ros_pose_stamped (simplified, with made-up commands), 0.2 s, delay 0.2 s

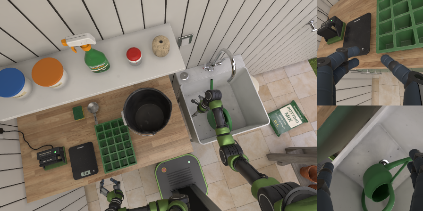R 569 -223 35, 24 2 -97, 75 -64 17, 126, tips 0 -75 146, 12 74 147, -12 74 147. L 272 469 139, 71 38 -59, -3 -82 -57, 37, tips 0 27 146, 12 -26 146, -12 -26 146. Camera 368 118 1307, 22 -6 -97, -29 -96 0
right_pose: {position: {x: 0.5692, y: -0.2234, z: 0.0351}, orientation: {x: 0.899, y: 0.421, z: 0.116, w: 0.041}}
right_gripper: {position: 0.1261}
right_thumb: {thumb_x: 0.0000, thumb_y: -0.0748, thumb_z: 0.1456}
right_index: {index_x: 0.0115, index_y: 0.0736, index_z: 0.1468}
right_middle: {middle_x: -0.0115, middle_y: 0.0736, middle_z: 0.1468}
left_pose: {position: {x: 0.2720, y: 0.4694, z: 0.1392}, orientation: {x: -0.883, y: 0.127, z: -0.363, w: 0.268}}
left_gripper: {position: 0.0365}
left_thumb: {thumb_x: 0.0000, thumb_y: 0.0274, thumb_z: 0.1457}
left_index: {index_x: 0.0115, index_y: -0.0262, index_z: 0.1464}
left_middle: {middle_x: -0.0115, middle_y: -0.0262, middle_z: 0.1464}

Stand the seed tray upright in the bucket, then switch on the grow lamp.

right_pose: {position: {x: 0.5692, y: -0.2232, z: 0.0351}, orientation: {x: 0.898, y: 0.421, z: 0.117, w: 0.041}}
left_pose: {position: {x: 0.2739, y: 0.4452, z: 0.1325}, orientation: {x: -0.845, y: 0.296, z: -0.353, w: 0.272}}
left_gripper: {position: 0.0368}
left_thumb: {thumb_x: 0.0000, thumb_y: 0.0277, thumb_z: 0.1458}
left_index: {index_x: 0.0115, index_y: -0.0261, index_z: 0.1467}
left_middle: {middle_x: -0.0115, middle_y: -0.0261, middle_z: 0.1467}
